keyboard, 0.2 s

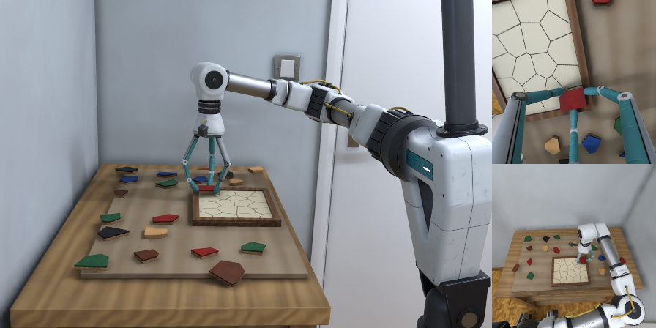R -84 434 1406, 0 100 0, -80 0 60, 46, tips 0 -30 199, 25 15 199, -26 15 199. Base. Camera 476, 1 25 97, 100 -4 0

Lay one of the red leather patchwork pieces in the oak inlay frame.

> x1 thumb 0 -3 1 index 4 3 1 middle -5 3 1
